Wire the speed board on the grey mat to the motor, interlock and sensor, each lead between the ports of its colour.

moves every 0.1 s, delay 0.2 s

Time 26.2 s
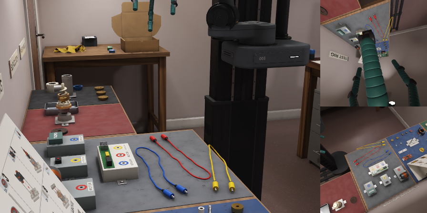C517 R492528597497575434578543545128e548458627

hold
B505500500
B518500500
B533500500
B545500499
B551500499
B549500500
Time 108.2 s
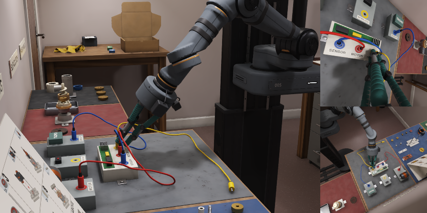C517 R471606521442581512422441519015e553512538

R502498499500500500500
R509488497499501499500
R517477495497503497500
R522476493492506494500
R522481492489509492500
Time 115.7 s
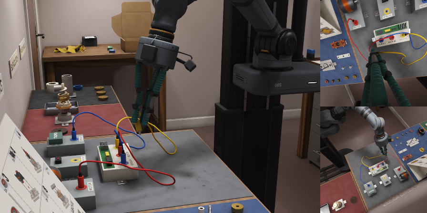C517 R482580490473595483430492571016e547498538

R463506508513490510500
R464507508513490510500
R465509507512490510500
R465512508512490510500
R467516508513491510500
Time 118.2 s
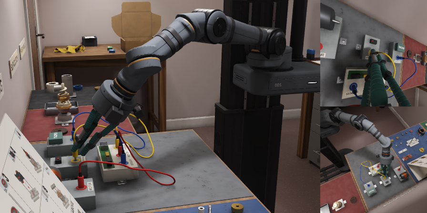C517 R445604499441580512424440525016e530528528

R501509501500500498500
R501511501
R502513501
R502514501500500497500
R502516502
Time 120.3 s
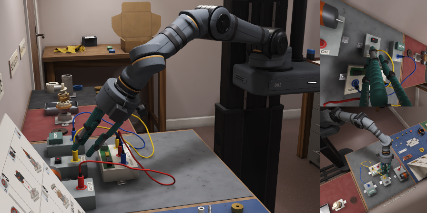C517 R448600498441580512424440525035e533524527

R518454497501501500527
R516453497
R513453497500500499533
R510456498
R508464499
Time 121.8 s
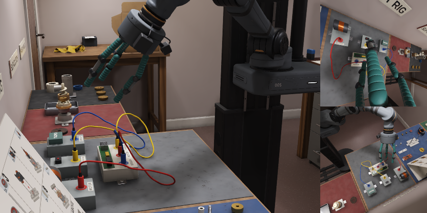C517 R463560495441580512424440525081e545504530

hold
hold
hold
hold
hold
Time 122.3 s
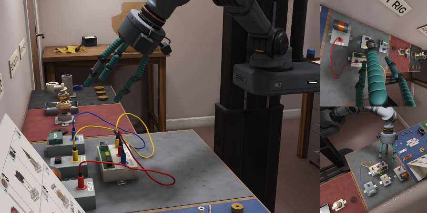C517 R463560495441580512424440525081e545504530

done
